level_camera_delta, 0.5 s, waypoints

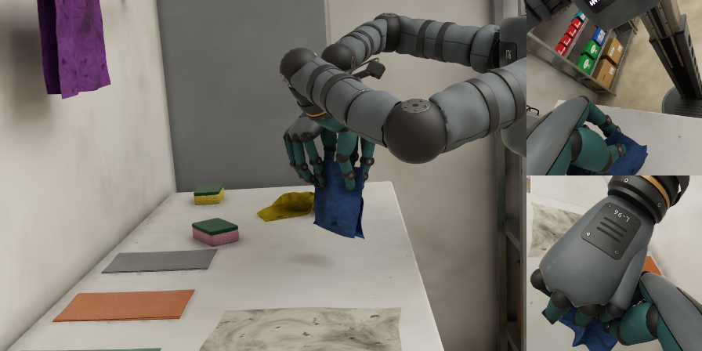R 82 248 1196, 10 99 -6, -75 3 -66, 1, tips 15 34 125, 21 50 126, 4 50 127, -13 47 122, -28 48 110. L 135 247 1145, -4 100 5, -78 0 -62, 1, tips 16 -35 124, 21 -50 126, 8 -51 125, -13 -47 122, -27 -48 109. Camera 401, -2 19 98, 100 8 0

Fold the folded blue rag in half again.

R500500500500500500517t500496499i500514500m500514498r500515500l500515500 L500500500500500500499t506456475i497526486m497510494r502505497l499499500
